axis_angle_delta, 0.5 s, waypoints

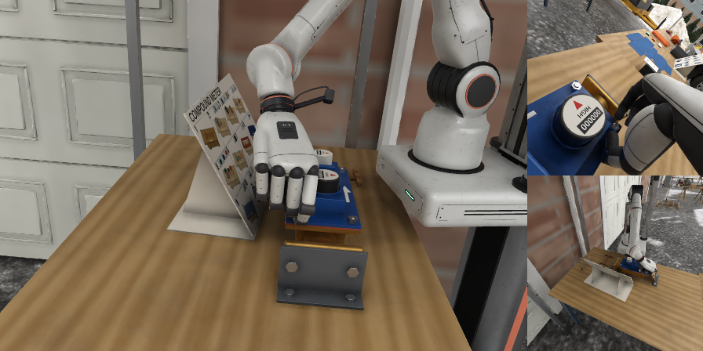R 460 206 107, -1 3 -100, -8 100 3, 13, tips 25 42 155, 25 91 156, 9 62 105, -14 57 93, -30 56 85. Base. Camera 629 937 516, -14 -91 -40, -99 12 6

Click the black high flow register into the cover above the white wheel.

position: 0.1 0.0 0.2; rotation: 0.99 0.00 -0.12 2.6; gripper: 1.3; thumb: -0.1 0.0 0.0; index: 0.0 0.0 0.0; middle: 0.0 0.0 0.0; ring: 0.0 0.0 0.0; little: 0.0 0.0 0.1
base: 0.0 0.0 0.0
